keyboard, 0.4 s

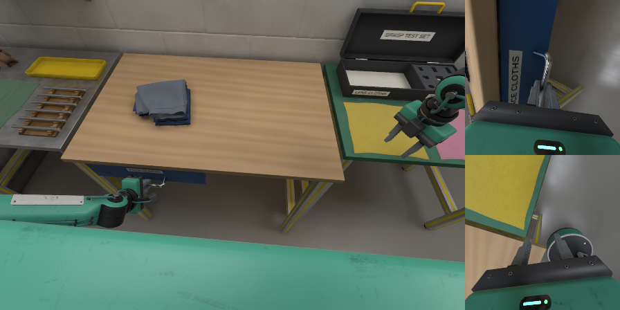R 467 506 357, -1 100 1, 42 1 -91, 50. L -313 730 344, 7 70 71, -6 71 -70, 12. Base. Head 5 57. Camera 1438, 0 84 54, 100 0 0

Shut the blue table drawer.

L> d1 s1 z20
